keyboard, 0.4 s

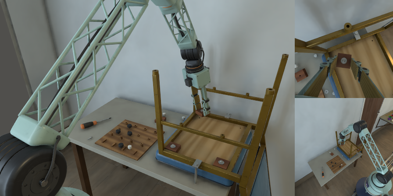R 259 639 1132, 21 98 7, 46 -3 -89, 54. Base. Camera 803, -2 44 90, 100 6 0

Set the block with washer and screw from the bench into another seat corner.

> d98 f2 s45 q16 j1 x8
